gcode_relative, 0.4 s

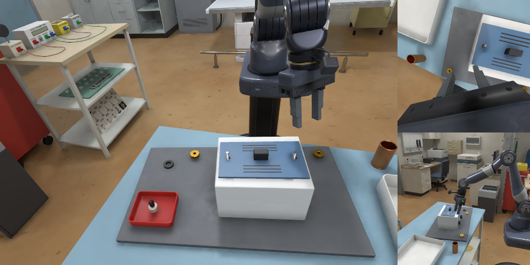R 539 93 989, 19 14 -97, 61 -79 0, 45. Base. Camera 1026 -7 1345, -73 -25 -63, -23 97 -12

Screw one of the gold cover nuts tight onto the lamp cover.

G91 G1 X-47.9 Y52.4 Z-50.4 A-5.0 B6.2 C20.5 S45.5
